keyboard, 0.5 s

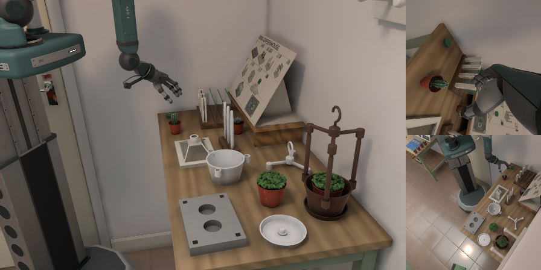R -142 483 1367, 58 79 -19, 31 0 95, 66, tips 15 6 124, 21 87 125, 4 88 125. Base. Camera 652, -2 43 90, 100 5 0

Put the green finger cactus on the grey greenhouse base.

> a41 f70 w20 k1 q6 l1
